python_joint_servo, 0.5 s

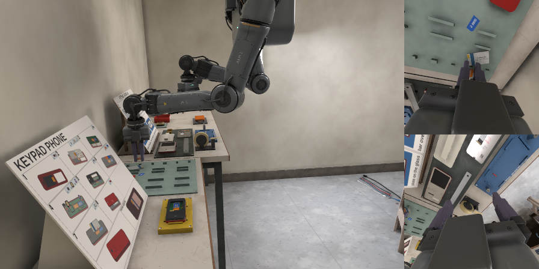R joints -21 11 -9 136 16 -114 42, 284 -242 976, 0 0 -100, -71 -71 0, 94. L joints 14 -6 -25 76 27 -92 92, 485 80 844, 0 0 -100, 100 7 0, 14. Torso joints 630. Base. Camera 264 1272 1213, -2 -97 -24, -100 3 -5
right.servo_j([-0.369, 0.185, -0.151, 2.371, 0.278, -1.991, 0.740])
right.gripper.move(0.094)
left.servo_j([0.247, -0.100, -0.430, 1.332, 0.468, -1.599, 1.612])
left.gripper.move(0.014)
torso.move(0.630)
base.move(0.000, 0.000, 0.000)

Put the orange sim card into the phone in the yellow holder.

right.servo_j([-0.370, 0.184, -0.151, 2.371, 0.278, -1.989, 0.740])
left.servo_j([0.094, 0.021, -0.304, 1.598, 0.414, -1.689, 1.515])
left.gripper.move(0.012)
